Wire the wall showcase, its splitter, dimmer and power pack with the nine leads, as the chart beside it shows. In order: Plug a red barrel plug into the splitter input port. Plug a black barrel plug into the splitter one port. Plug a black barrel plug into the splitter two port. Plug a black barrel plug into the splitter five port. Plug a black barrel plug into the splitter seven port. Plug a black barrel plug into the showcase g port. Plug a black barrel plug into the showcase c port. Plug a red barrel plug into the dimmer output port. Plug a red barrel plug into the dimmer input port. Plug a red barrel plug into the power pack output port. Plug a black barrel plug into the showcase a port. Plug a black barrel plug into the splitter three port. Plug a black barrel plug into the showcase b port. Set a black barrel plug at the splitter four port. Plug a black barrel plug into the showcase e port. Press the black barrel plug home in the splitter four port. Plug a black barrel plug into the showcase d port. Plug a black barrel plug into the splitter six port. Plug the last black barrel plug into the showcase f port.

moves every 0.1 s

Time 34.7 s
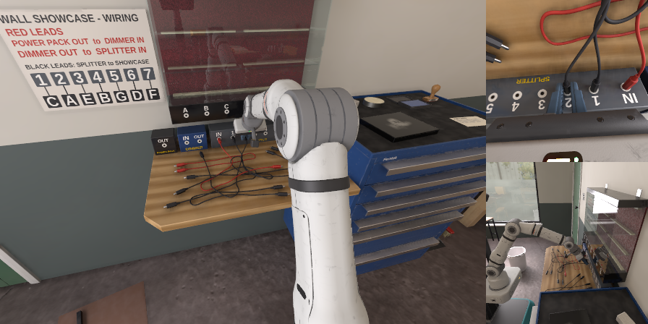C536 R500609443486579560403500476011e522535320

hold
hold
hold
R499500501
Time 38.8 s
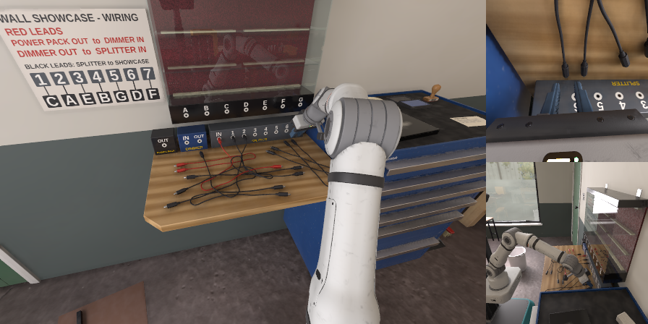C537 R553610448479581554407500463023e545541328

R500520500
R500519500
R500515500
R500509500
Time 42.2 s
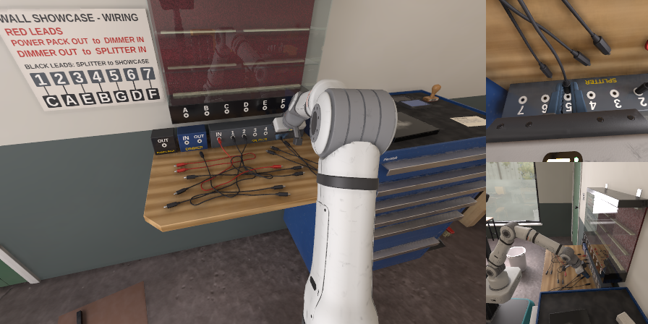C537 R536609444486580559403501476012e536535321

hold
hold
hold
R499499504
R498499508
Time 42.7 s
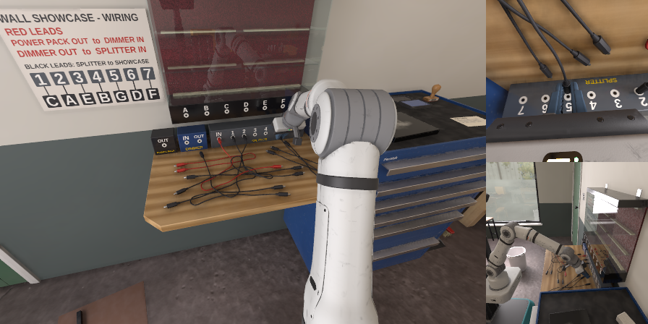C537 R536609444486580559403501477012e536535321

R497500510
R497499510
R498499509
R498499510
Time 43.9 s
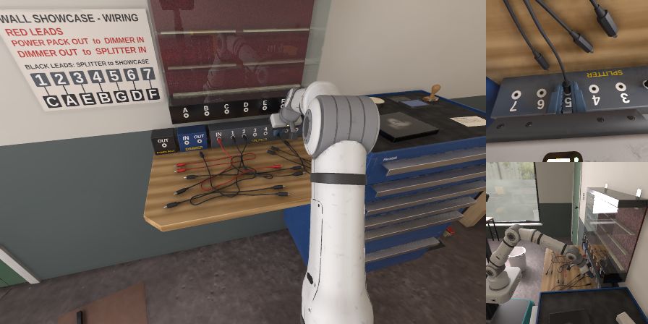C536 R534609451487581558403501477012e535540328

R500500499
R500500498
hold
hold
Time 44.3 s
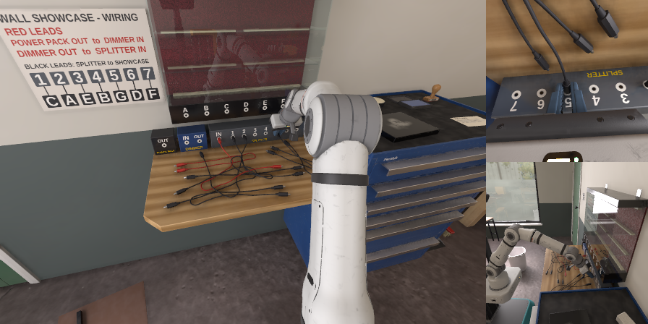C537 R535609451487579559403501477012e535539326

R500499499500500500511
hold
hold
R500500499
hold
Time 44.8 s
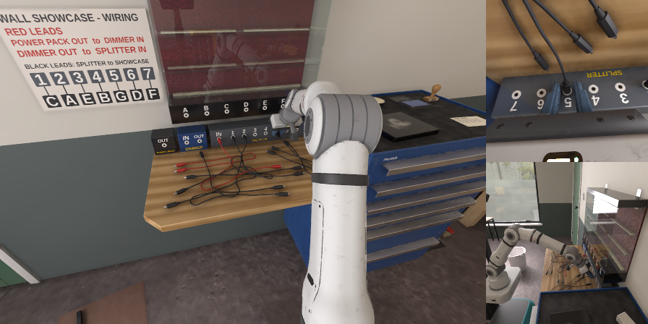C537 R534609451487579559403501477023e535539326

hold
hold
R501495496
R502489491
R504478483500499500500
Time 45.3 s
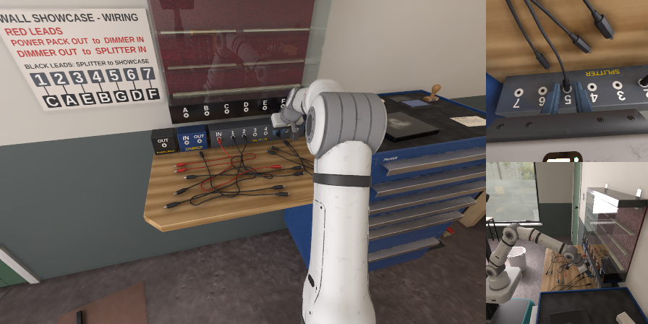C537 R535607449487579559403501477023e535537324

R505472478500498500500
R503471480500494500500
R499477485499489500500
R495488490498480500500
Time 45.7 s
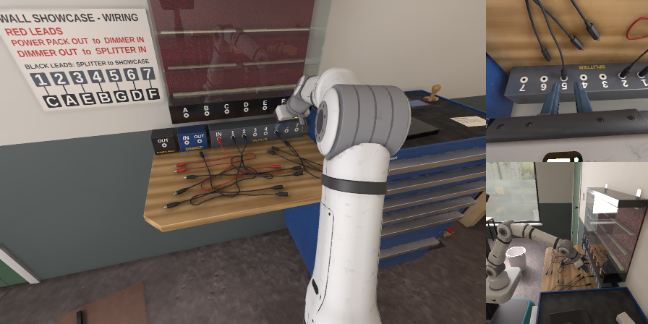C537 R535596441480580557406501466023e536533317

R491498490498472500500
R489515489499466500500
R490527489499465499500
R493530491499471499500
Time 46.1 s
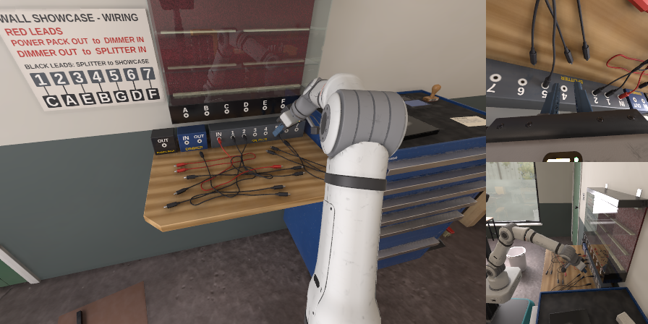C537 R531602437459581541431501428023e540536321

R495524494500480500500
R498515496500489500500
R499507498500495500500
hold
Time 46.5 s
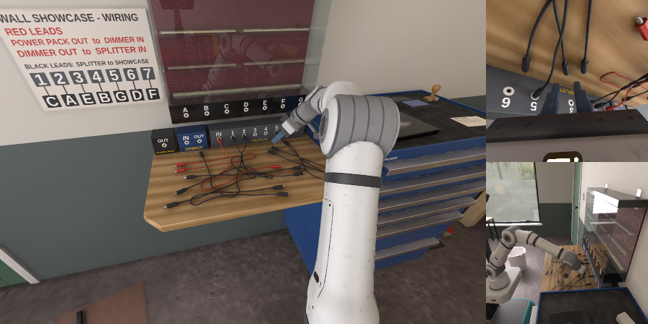C537 R531608436453581535442501419023e541539326

hold
hold
R500504500
R500509500500499500500
R501517500
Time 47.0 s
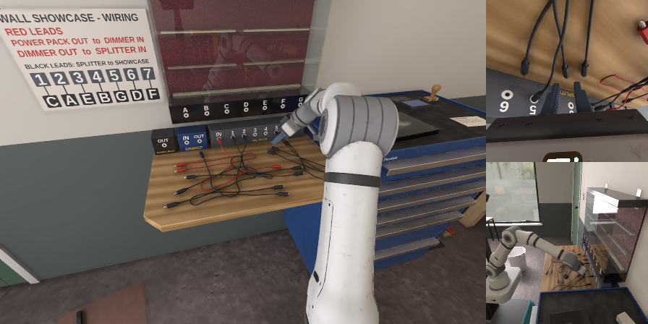C537 R531610436453581534442501418023e542540326

R501520500500499500500
R501519500
R500515500
R500509499
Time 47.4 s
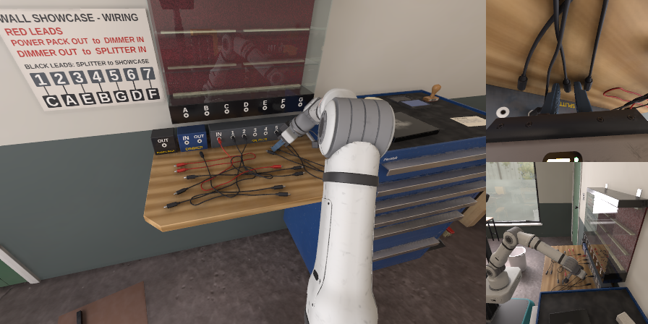C537 R531618436453581534443501418023e542541328

R500504500
hold
hold
R500502500500500500477
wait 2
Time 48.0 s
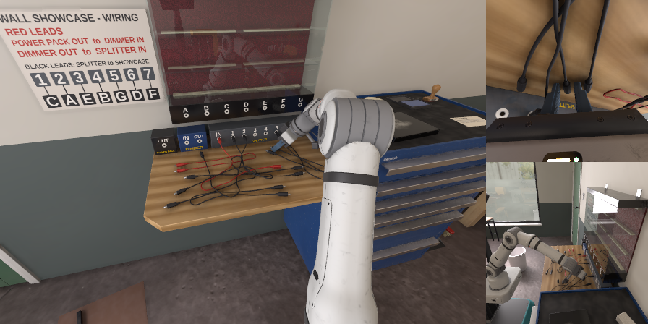C537 R531618436453581534443501418022e542541329

hold
hold
hold
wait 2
R500495501
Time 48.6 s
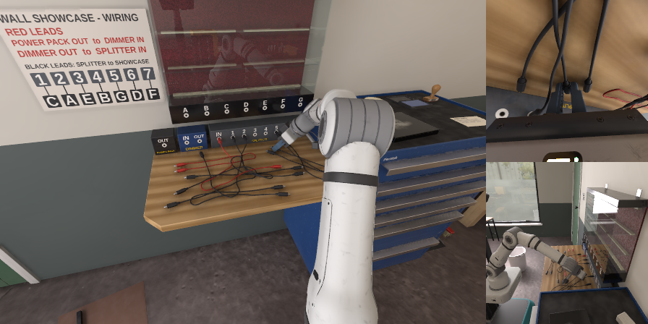C536 R531618436453581534443501418011e542541329

R500486501
R500470500500502500500
R501459499500505500500
R507456502500513500500
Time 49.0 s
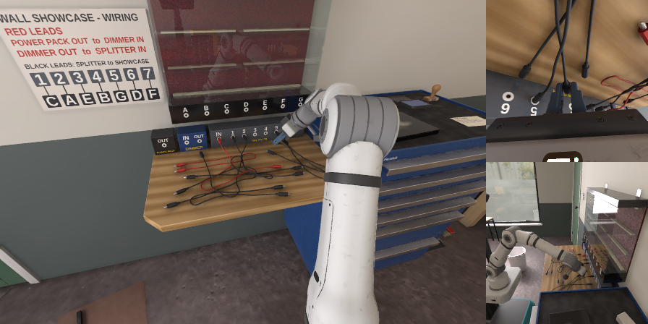C537 R531608436454581536440501420011e541539325

R515462505500520500500
R531475508500526500500
R545489511500529500500
R553503512501530500500
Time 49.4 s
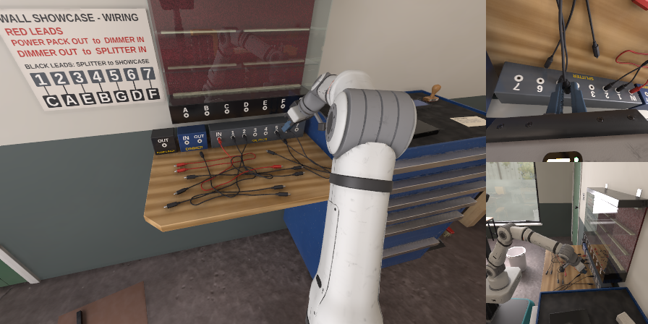C537 R542597438468581549417501444011e542535320

R550514512501528500500
R539520513501522500500
R526522515500516500500
R511521518500509500500
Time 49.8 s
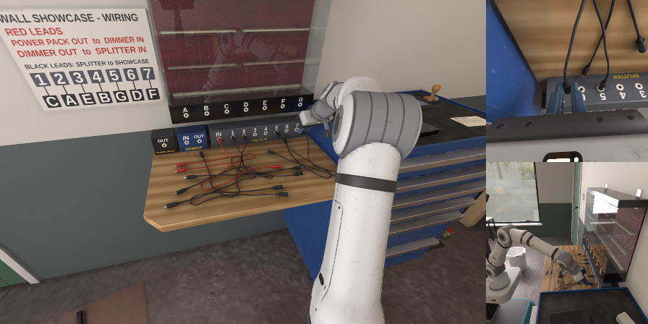C537 R558602443483581557404500470011e545537322

R502519520500504499500
R498513515
R498506507
hold
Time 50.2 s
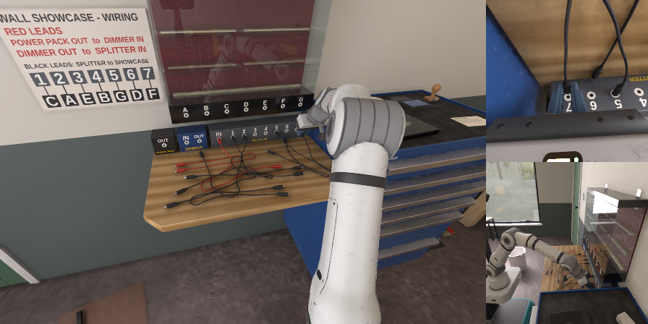C537 R559609450487581557403501476011e545541327

R500500500
hold
hold
hold
R499500504502500501500
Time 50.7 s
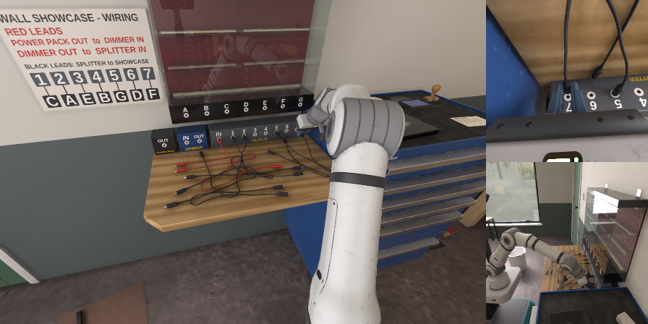C537 R559609450487581557403501476011e545541328

R498499508503501501500
R498499510
R498499510
R498500509
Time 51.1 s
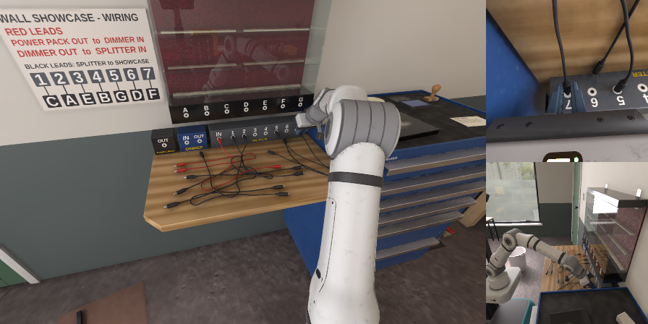C537 R558609453486579560403501477011e545543330

R498500509
R497499509501500500500
R497500511
R497500510
